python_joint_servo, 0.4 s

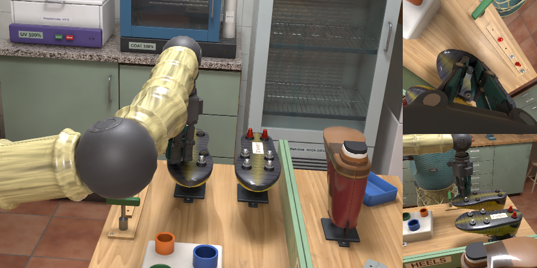R joints 107 15 90 102 -73 -90 -122, 622 155 177, 1 0 -100, -48 88 0, 17. Torso joints 474. Camera 685 -1071 763, -1 92 -40, 100 3 5
arm.servo_j([1.868, 0.267, 1.566, 1.780, -1.281, -1.578, -2.129])
arm.gripper.move(0.017)
torso.move(0.474)

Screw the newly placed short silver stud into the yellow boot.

arm.servo_j([1.853, 0.267, 1.583, 1.781, -1.295, -1.592, -2.380])
arm.gripper.move(0.005)
